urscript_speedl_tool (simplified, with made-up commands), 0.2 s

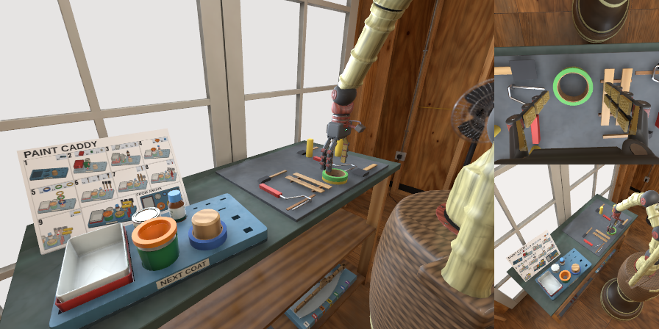R 346 357 839, -1 100 0, -78 -1 -62, 115. Base. Camera 1278, -2 38 93, 100 4 0

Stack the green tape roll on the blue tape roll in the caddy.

speedl(in_tool([0.003, -0.028, 0.011, 0.00, 0.01, 0.03]), a=5)
rq_move(33)
set_base([0.000, 0.000, 0.00])
